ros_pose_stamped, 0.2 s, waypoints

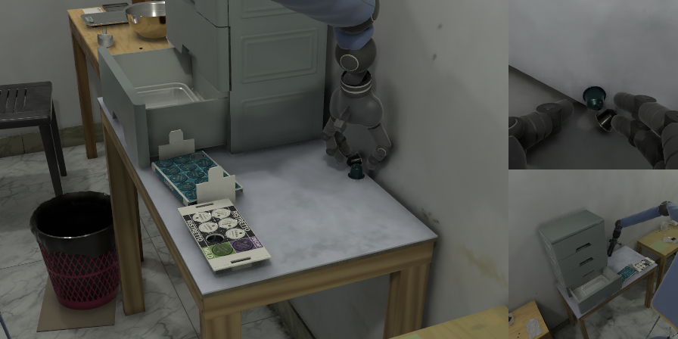R 968 -238 41, 22 20 -96, -50 86 7, 46, tips 0 -35 177, 15 33 178, -15 34 179. Base. Camera 224 -1342 695, 37 81 -46, 91 -42 0
pose: {position: {x: 0.9682, y: -0.2382, z: 0.0409}, orientation: {x: -0.254, y: 0.955, z: 0.070, w: 0.132}}
gripper: {position: 0.0461}
thumb: {thumb_x: 0.0000, thumb_y: -0.0351, thumb_z: 0.1768}
index: {index_x: 0.0152, index_y: 0.0333, index_z: 0.1781}
middle: {middle_x: -0.0152, middle_y: 0.0337, middle_z: 0.1785}
base: {forward: 0.0000, left: 0.0000, turn_left: 0.000}

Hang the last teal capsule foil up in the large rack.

pose: {position: {x: 0.9683, y: -0.2380, z: 0.0382}, orientation: {x: -0.255, y: 0.955, z: 0.070, w: 0.133}}
gripper: {position: 0.0362}
thumb: {thumb_x: 0.0000, thumb_y: -0.0301, thumb_z: 0.1768}
index: {index_x: 0.0152, index_y: 0.0283, index_z: 0.1780}
middle: {middle_x: -0.0152, middle_y: 0.0277, middle_z: 0.1785}
base: {forward: 0.0000, left: 0.0000, turn_left: 0.001}
